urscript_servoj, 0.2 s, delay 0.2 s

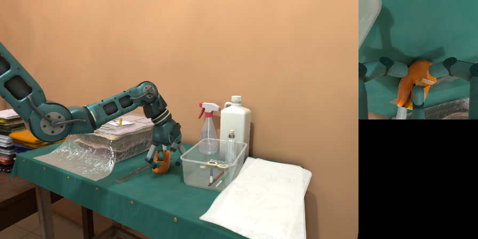R joints 18 27 81 -18 -77 -126, 567 -154 34, 16 20 -97, -38 91 12, 35, tips 0 -26 136, 22 13 137, -22 13 137. Torso joints 628. Camera -76 -643 351, 81 54 -21, 55 -83 0
servoj([0.3083, 0.4626, 1.4080, -0.3183, -1.3475, -2.1961])
rq_move(195)
set_thumb([0.000, -0.026, 0.136])
set_index([0.022, 0.013, 0.137])
set_middle([-0.022, 0.013, 0.137])
set_torso([0.628])

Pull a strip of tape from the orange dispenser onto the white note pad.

servoj([0.3063, 0.4594, 1.3936, -0.3191, -1.3323, -2.1878])
set_thumb([0.000, -0.025, 0.137])
set_middle([-0.022, 0.013, 0.136])
